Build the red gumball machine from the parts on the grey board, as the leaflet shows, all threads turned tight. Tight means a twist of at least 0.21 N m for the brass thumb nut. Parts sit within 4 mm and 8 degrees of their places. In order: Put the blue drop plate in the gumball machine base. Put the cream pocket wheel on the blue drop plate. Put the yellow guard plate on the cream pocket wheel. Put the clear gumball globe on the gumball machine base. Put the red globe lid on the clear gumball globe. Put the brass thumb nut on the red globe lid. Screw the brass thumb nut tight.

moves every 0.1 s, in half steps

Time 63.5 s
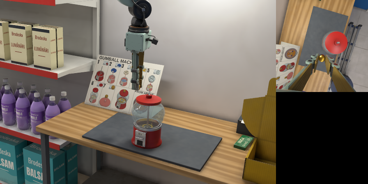C520 R505629644501600500468500405029e410478617

R553450414498484501500
R555466418500486500500
R546486437
R533502456499496498500
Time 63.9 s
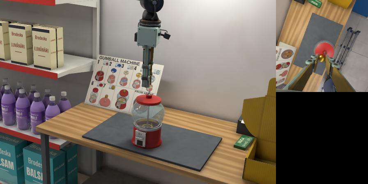C520 R515621628499600501477501403029e413480607

R517508479497498497500
R506508493
R500506500
hold
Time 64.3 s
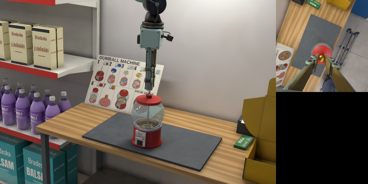C520 R517622625500600500478500402029e415482606

R500500500
hold
hold
R500504500
